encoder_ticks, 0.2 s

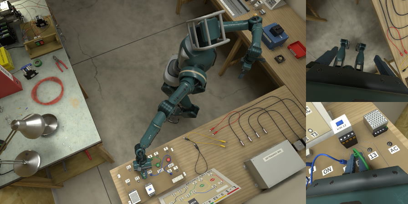R joints 36 117 -130 57 58 37 91, -40 -875 60, 34 -58 -74, -87 -50 -1, 11. L joints 111 13 -79 99 -67 102 -90, 352 -12 249, 0 0 -100, 0 -100 0, 110. Torso joints 320. Base. Camera 37 -969 1532, -13 37 -92, 94 34 1
2457,3379,567,2701,2703,2472,3085,11,3308,2192,1153,3169,1284,3207,1028,110,320,0,0,2048

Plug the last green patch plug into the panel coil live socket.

2484,3352,534,2677,2709,2473,3088,0,3310,2186,1152,3164,1285,3208,1029,110,320,0,0,2048
